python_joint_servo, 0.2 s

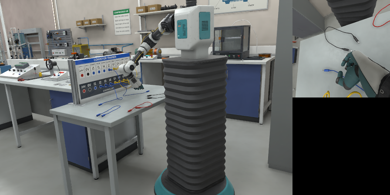R joints -41 69 103 70 -91 -55, 50 -536 859, -67 -54 -51, -11 75 -65, 8, tips 17 30 106, 18 64 108, 7 43 74, -10 40 66, -21 39 59. Torso joints 432. Base. Camera 1103 1128 1256, -53 -81 -25, -82 56 -6
arm.servo_j([-0.709, 1.207, 1.805, 1.224, -1.586, -0.956])
arm.gripper.move(0.008)
arm.move_thumb(0.017, 0.030, 0.106)
arm.move_index(0.018, 0.064, 0.108)
arm.move_middle(0.007, 0.043, 0.074)
arm.move_ring(-0.010, 0.040, 0.066)
arm.move_little(-0.021, 0.039, 0.059)
torso.move(0.432)
base.move(0.000, 0.000, 0.000)

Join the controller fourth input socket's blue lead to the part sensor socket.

arm.servo_j([-0.735, 1.225, 1.786, 1.270, -1.581, -1.148])
arm.move_index(0.018, 0.063, 0.108)
